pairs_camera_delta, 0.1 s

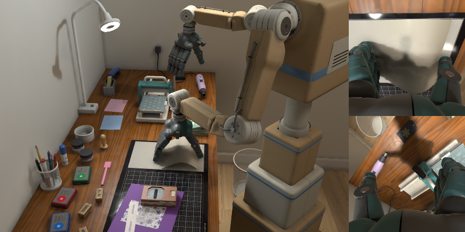R 73 -267 1919, 0 85 53, -76 34 -55, 156, tips 0 -96 181, 43 93 184, 14 93 184, -14 93 184, -43 93 184. L 16 159 1616, -2 85 53, 100 6 -6, 156, tips 0 98 180, 43 -93 184, 14 -93 184, -14 -93 184, -43 -93 184. Camera 1017, 0 -85 -53

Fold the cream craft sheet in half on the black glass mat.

R: position x=+0 y=+0 z=+0 rotation rx=+0.0 ry=+0.1 rz=+0.0 | L: position x=-3 y=+3 z=+2 rotation rx=+0.2 ry=-0.4 rz=+0.8 grip=-7 thumb thumb_x=+0 thumb_y=-11 thumb_z=+5 index index_x=+0 index_y=+0 index_z=+0 middle middle_x=+0 middle_y=+0 middle_z=+0 ring ring_x=+0 ring_y=+0 ring_z=+0 little little_x=+0 little_y=+0 little_z=+0
